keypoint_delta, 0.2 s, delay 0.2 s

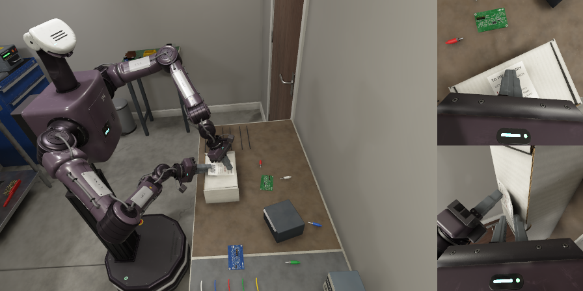R -123 819 786, 85 35 39, -38 93 -1, 13. L -28 824 790, 38 90 -20, -48 1 -88, 0. Base. Camera 929, -6 66 75, 100 9 0

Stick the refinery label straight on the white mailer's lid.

R468484486500500501500500501 L500504501497501496501501504 B500500500
